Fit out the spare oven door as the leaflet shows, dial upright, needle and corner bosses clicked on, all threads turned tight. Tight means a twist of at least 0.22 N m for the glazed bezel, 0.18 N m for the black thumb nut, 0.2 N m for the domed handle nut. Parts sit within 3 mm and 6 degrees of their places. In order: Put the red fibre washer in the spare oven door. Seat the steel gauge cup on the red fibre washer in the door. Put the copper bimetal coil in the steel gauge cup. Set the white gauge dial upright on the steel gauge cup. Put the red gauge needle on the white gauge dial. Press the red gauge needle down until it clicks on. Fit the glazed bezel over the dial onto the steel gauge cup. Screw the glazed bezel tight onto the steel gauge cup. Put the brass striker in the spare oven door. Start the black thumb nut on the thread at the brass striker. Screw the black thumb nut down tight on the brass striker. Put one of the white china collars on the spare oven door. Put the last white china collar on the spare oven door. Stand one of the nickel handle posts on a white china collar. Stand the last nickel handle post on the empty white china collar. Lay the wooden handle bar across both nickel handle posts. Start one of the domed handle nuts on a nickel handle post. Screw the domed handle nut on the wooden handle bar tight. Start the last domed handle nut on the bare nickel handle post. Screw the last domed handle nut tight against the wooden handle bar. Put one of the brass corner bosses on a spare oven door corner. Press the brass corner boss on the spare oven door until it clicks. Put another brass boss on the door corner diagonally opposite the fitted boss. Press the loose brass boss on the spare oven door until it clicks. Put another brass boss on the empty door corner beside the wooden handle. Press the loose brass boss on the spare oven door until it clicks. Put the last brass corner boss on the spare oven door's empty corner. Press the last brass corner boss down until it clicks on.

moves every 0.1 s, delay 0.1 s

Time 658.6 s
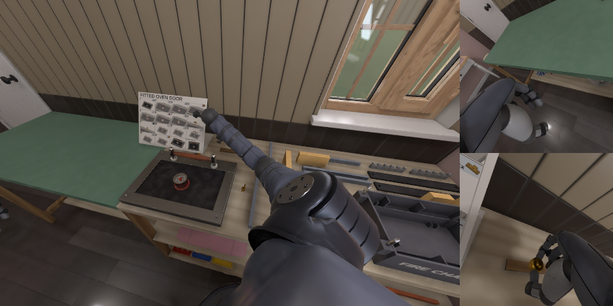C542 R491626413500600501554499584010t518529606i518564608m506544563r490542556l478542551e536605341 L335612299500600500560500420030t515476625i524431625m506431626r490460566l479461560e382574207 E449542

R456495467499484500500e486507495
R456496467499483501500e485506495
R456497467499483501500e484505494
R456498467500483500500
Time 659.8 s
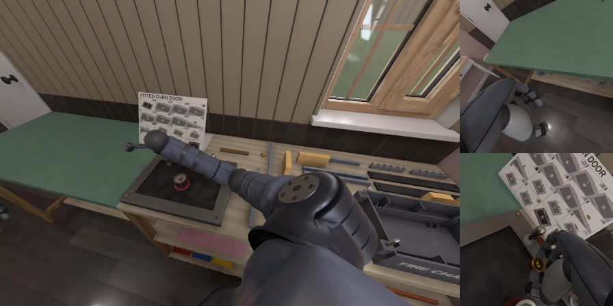C542 R434624371501600500480500598011t518529606i518564608m506545563r490543555l478542551e512611333 L335612299500600500560500420030t515476625i524431625m506431626r490460566l479461560e382574207 E449542

R457503467500485500500
R456503467500485500500
R456504467499486501500
R456506467499487501500
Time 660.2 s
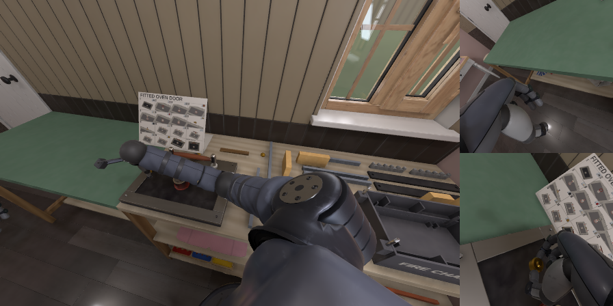C542 R414625356501600500458500591011t518529606i518564608m506545563r490543555l478542551e501610329 L335612299500600500560500420030t515476625i524431625m506431626r490460566l479461560e382574207 E449542

R458509468500488500500
R462512471500489501500
R468516476500491501500
R480518485500494501500
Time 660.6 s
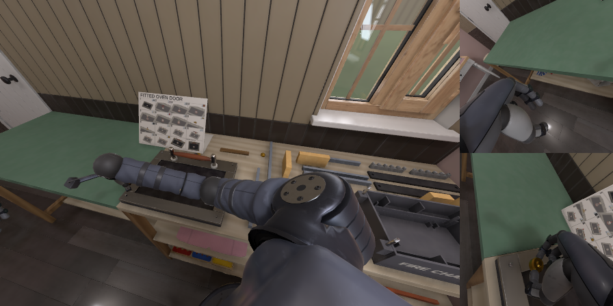C542 R397630344500600500443500582010t518529606i518564608m506545563r490543555l478542551e489608322 L335612299500600500560500420030t515476625i524431625m506431626r490460566l479461560e382574207 E449542

R491518493e499502497
R498513498
R501504501500500500500
hold
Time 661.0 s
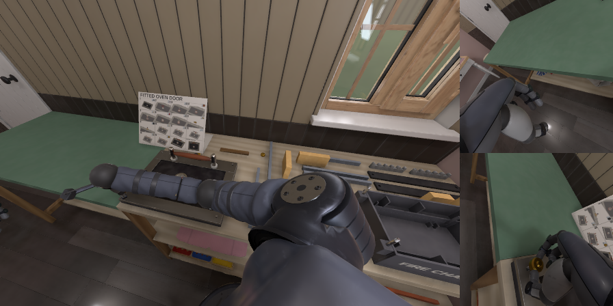C542 R393636341500600500440500580010t518529606i518564608m506545563r490543555l478542551e487608319 L335612299500600500560500420030t515476625i524431625m506431626r490460566l479461560e382574207 E449542

hold
R500500500
R500502500
R500504500
R500505500
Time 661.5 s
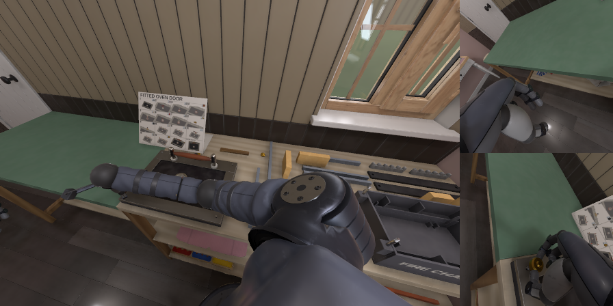C542 R393636341500600500440500580010t518529606i518564608m506545563r490543555l478542551e487608319 L335611299500600500560500420030t515476625i524431625m506431626r490460566l479461560e382574207 E449542

R500506500
R500506499
R500506499
R500505500
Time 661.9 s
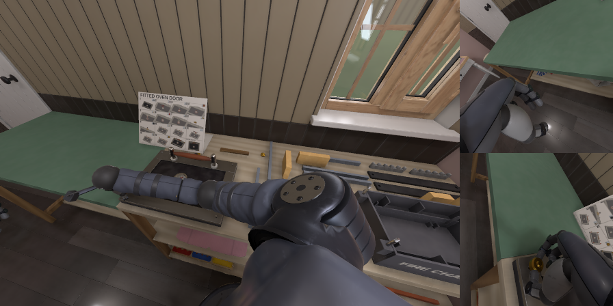C542 R393639341500600500440500580010t518529606i518564608m506545563r490543555l478542551e487609319 L335611299500600500560500420030t515476625i524431625m506431626r490460566l479461560e382574207 E449542

R500505500t499503499i501493496
R500505500
R501506500
R501506500
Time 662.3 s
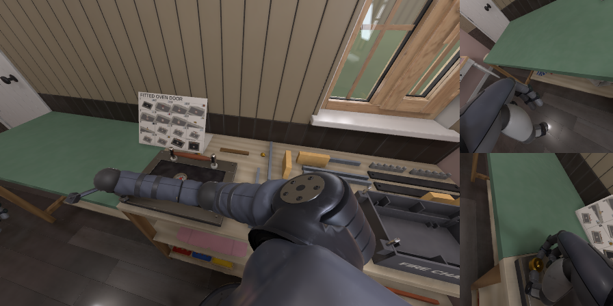C542 R393641341500600500440500580011t518529606i518564608m506545563r490543555l478542551e487610318 L335611299500600500560500420030t515476625i524431625m506431626r490460566l479461560e382574207 E449542

hold
hold
hold
Rt500502499i501496498
Rt500501500i500499500
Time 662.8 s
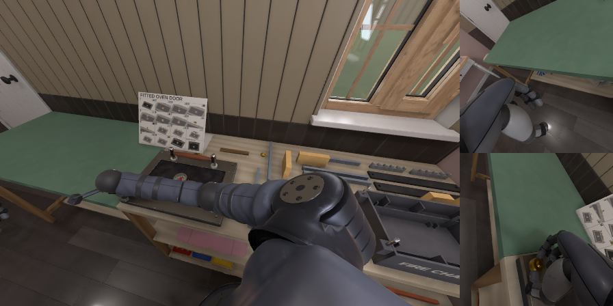C542 R393643341500600500440500580010t518529606i518564607m506545563r490543555l478542551e488610318 L335611299500600500560500420030t515476625i524431625m506431626r490460566l479461560e382574207 E449542

Rt500499500i500501500
Rt500497500i500502500
R500501501t499496500i499503500
Rt499496500i499504500
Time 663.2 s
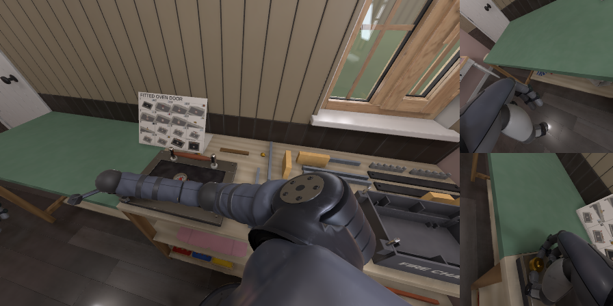C542 R393643341500600500440500580012t518527606i518565607m506545563r490543555l478542551e488610318 L335611299500600500560500420030t515476625i524431625m506431626r490460566l479461560e382574207 E449542

Rt499496500
Ri500503500
R500499500
R500496500i500502501
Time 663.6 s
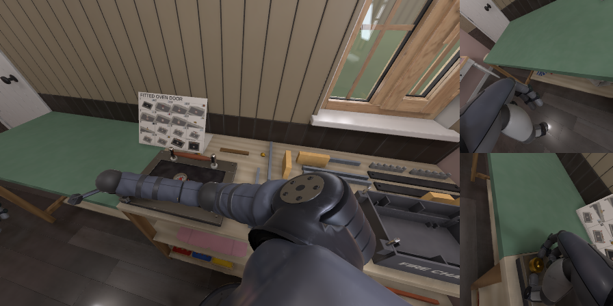C542 R393643341500600500440500580019t517523606i517569607m506545563r490543555l478542551e488610318 L335611299500600500560500420030t515476625i524431625m506431626r490460566l479461560e382574207 E449542

R500492500i500501501
R500490501t500501500m500499505r500498504l500499504
R500491501m500498507l500499503
R500495500m500499508r500498507l501498505
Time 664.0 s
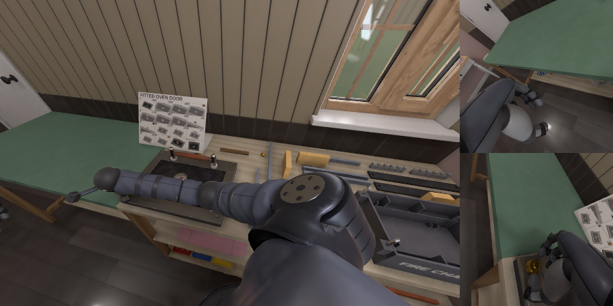C542 R393640341500600500440500580019t517523606i517570608m506544565r490542558l478541553e487609318 L335611299500600500560500420030t515476625i524431625m506431626r490460566l479461560e382574207 E449542

Rm500500506r500500504l500500503
Rm500500504r500500502l500500503
Rm500500503r500500502l500500502
hold
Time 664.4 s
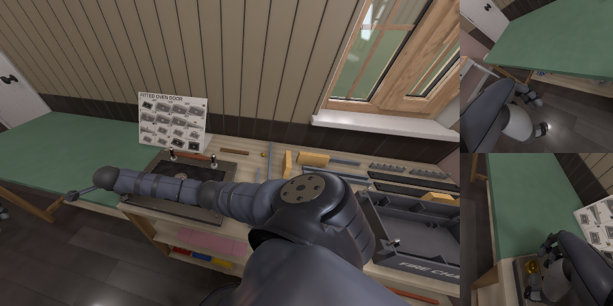C542 R393639341500600500440500580018t517523606i517570608m506543573r490541563l478540557e487609319 L335611299500600500560500420030t515476625i524431625m506431626r490460566l479461560e382574207 E449542

Rr500500502l500500501
Rr500500502l500500501
hold
Rr500499501
Rl501499501
hold
Rt500502500i500498500
Rt501511500i501489500
Rt500506498i500494498m500500499
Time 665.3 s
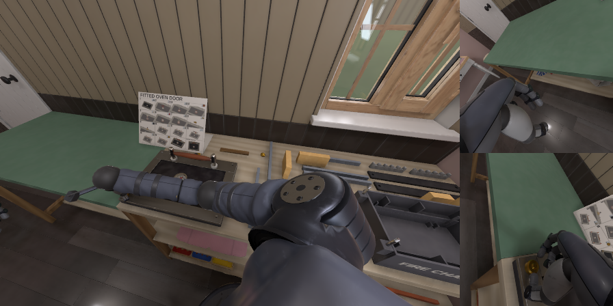C542 R393639341500600500440500580016t517525606i517569608m506543574r490540566l479539559e487609319 L335611299500600500560500420030t515476625i524431625m506431626r490460566l479461560e382574207 E449542

Rt500499500i500499500m500500501
Rt500501501i500497501m500500501
Rt500500501
Rt500503500
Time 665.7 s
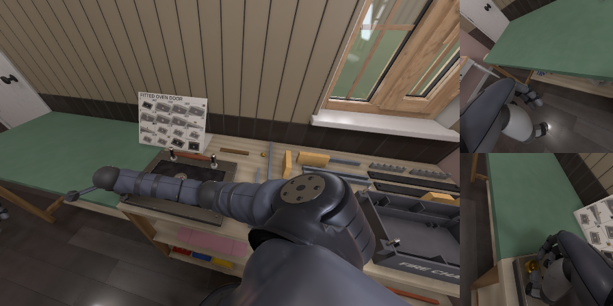C542 R393639341500600500440500580010t517528606i518564608m506543575r490540566l479539559e487609319 L335611299500600500560500420030t515476625i524431625m506431626r490460566l479461560e382574207 E449542

Rt500504500
Rt501509496i502491495m500500498r500500499l500500499
Rt501500500i500499500m500501500r500500501l500500501
Rt500502499i500497499m500500499r500501500l501500500
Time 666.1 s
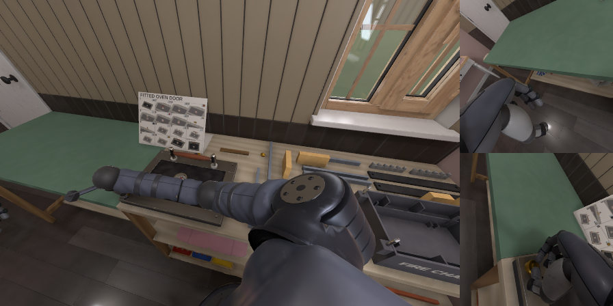C542 R393639341500600500440500580000t518536605i519556606m506543574r490540565l479539559e487609319 L335611299500600500560500420030t515476625i524431625m506431626r490460566l479461560e382574207 E449542

R501502500t500498502i499504502m500500501r500500501l500500501
R501505500
R500506500t500499501
R500508500
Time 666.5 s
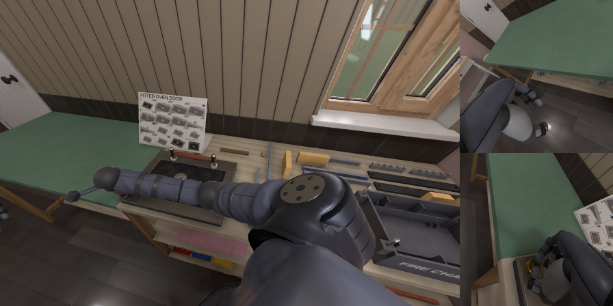C542 R393639341500600500440500580001t518535606i519558607m506543574r490540566l479539560e487609319 L335611299500600500560500420030t515476625i524431625m506431626r490460566l479461560e382574207 E449542

R500510500i500503501
R500512500i499503502
R501514500i499503503
R501516500t500498503i499503503
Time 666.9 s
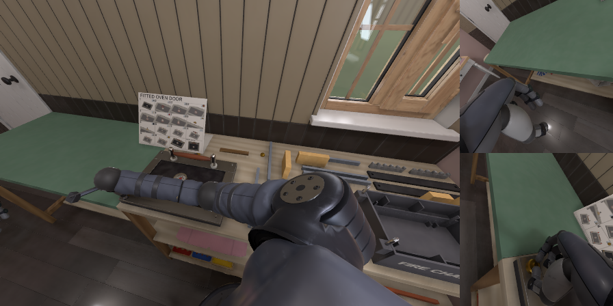C542 R392640341499600501440499580001t517535604i519558606m506543574r490540567l479539560e487610319 L335611299500600500560500420030t515476625i524431625m506431626r490460566l479461560e381574208 E449542

R501519501i499503504
R500520501t500498504i499504504
R500522501t500499502i499502502r500500499
R500525501t501503501i500498501m500500498r500501498l500500498
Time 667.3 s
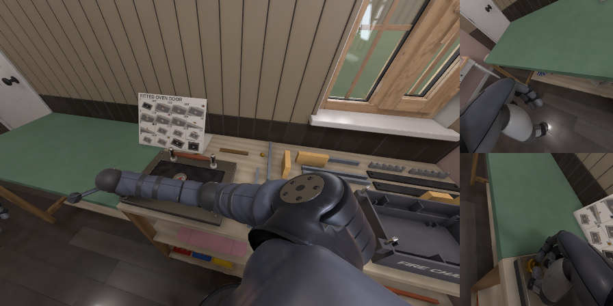C542 R391640342498600501440498580001t517535604i519559606m506543574r490540567l479539560e486610319 L335611299500600501560501420030t515476625i524431625m506431626r490460566l479461560e381574208 E449542

R497503502500500499500t501506499i501495499m500500497r500500497l501500497
Rt501509499i501492499m500500497r500500497
Rt501509497m500500497r500500497l501501497
Rt503510496m500500497r500500497
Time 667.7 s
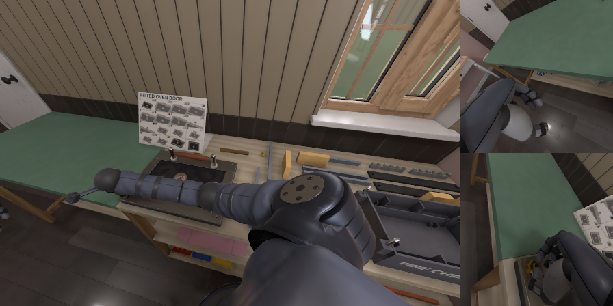C542 R392640341498600501440498580000t516535605i519556606m506543571r490540563l479539557e488610318 L335611299500600500560500420030t515476625i524431625m506431626r490460566l479461560e382574207 E449542

Ri501495497m500500497r500500497l500500498
Rm500500497r500500497l500500498
R498504502t502507497i501496498
R498496503499500499500t501503499i500499499m500500501r500500501l500501500
R498485503498500499500t500499500i500501500l500500501
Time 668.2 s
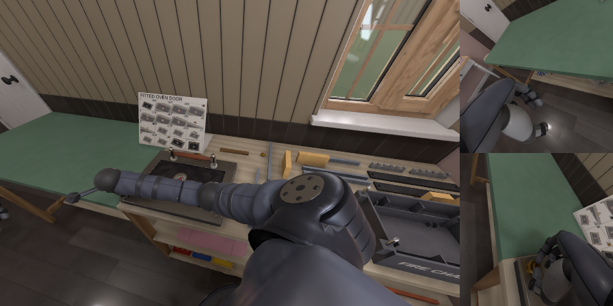C542 R392640341498600501440498580000t516535605i519556606m507544568r491540560l479540554e487610318 L335611299500600500560500420030t515476625i524431625m506431626r490460566l479461560e382574207 E449542

R498471502t499497500i499503501
R500461500t499490502i498511502m500500502r500500502l500500502
R501455499t500490501i498512501m500499503r500500503l500500503
R500453500t501492501i499510501m500499503r499501503
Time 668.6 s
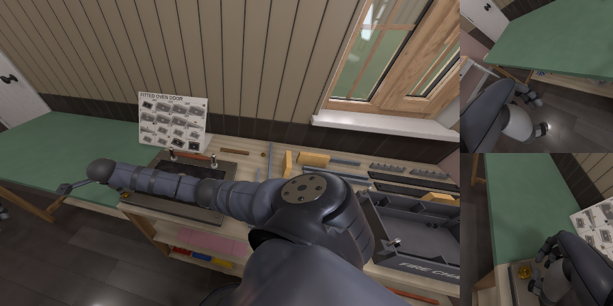C542 R392629341499600499440500580005t515531606i518560606m507543569r491540561l479540555e485606320 L335611299500600500560500420030t515476625i524431625m506431626r490460566l479461560e382574207 E449542

R499453500t501496500m500500503r500500502
R499454500m500501503r500500502l500500502e489473513
R500459500r500500502e494469519
R501465501e497469520
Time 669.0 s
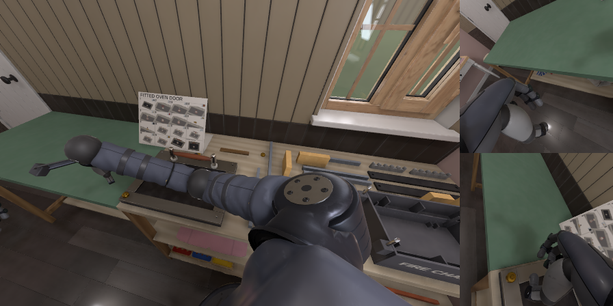C542 R392612341499600499440500580017t516524607i517569607m507543573r490540564l478540558e480597323 L335611299500600500560500420030t515476625i524431625m506431626r490460566l479461560e382574207 E449542

R501473500l501499501e498474516
R500480500e499479512
R499489500
hold
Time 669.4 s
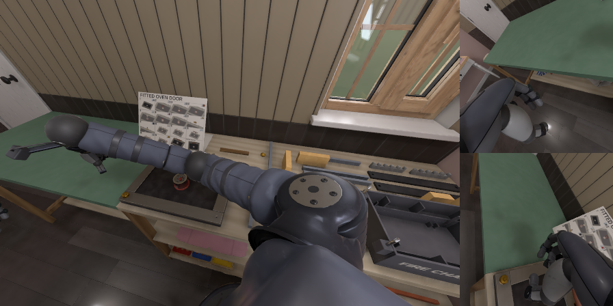C542 R392598341499600500440500580018t517524606i517570607m507544574r490540566l479539560e479586330 L335611299500600500560500420030t515476625i524431625m506431626r490460566l479461560e382574207 E449542

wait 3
R501500500
hold
R501500501
hold
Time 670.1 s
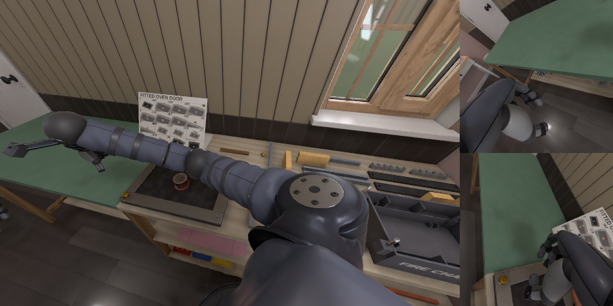C542 R392596341499600499440500580018t517524606i517570607m507544574r490540566l479539560e479585331 L335611299500600500560500420030t515476625i524431625m506431626r490460566l479461560e382574207 E449542

hold
hold
B500500498
B500500493
B500500485
